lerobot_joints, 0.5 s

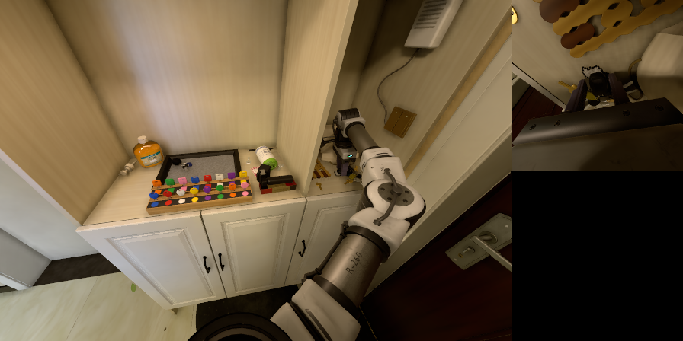R joints 67 100 -91 50 -93 94 -94, 738 -491 21, -4 -21 -98, 97 -23 1, 40. Torso joints 690. Base. Head -12 38. Camera 254 -18 460, 77 -17 -61, -21 -98 0
{"j1.pos": 66.6, "j2.pos": 100.3, "j3.pos": -91.4, "j4.pos": 50.0, "j5.pos": -93.3, "j6.pos": 94.4, "j7.pos": -94.0, "grip.pos": 36, "t1.pos": 689.7, "forward.pos": 0.0, "left.pos": 0.0, "turn_left.pos": 0.0, "pan.pos": -12.1, "tilt.pos": 37.9}

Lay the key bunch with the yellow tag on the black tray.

{"j1.pos": 66.6, "j2.pos": 100.2, "j3.pos": -91.4, "j4.pos": 50.1, "j5.pos": -93.3, "j6.pos": 94.3, "j7.pos": -93.9, "grip.pos": 1, "t1.pos": 689.7, "forward.pos": 0.0, "left.pos": 0.1, "turn_left.pos": 0.0, "pan.pos": -12.2, "tilt.pos": 37.9}
